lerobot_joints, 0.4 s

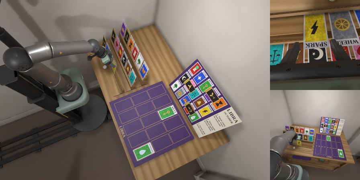R joints -41 -15 -31 136 -20 37 25, 397 18 944, 37 -2 -93, 4 100 0, 72. Torso joints 391. Camera 301 -595 1860, 16 35 -92, 91 -41 0
{"j1.pos": -40.5, "j2.pos": -15.0, "j3.pos": -31.0, "j4.pos": 136.3, "j5.pos": -20.3, "j6.pos": 36.7, "j7.pos": 25.4, "grip.pos": 66, "t1.pos": 390.6}

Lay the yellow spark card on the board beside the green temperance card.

{"j1.pos": -40.7, "j2.pos": -14.5, "j3.pos": -31.5, "j4.pos": 136.3, "j5.pos": -19.8, "j6.pos": 36.1, "j7.pos": 24.8, "grip.pos": 66, "t1.pos": 390.6}
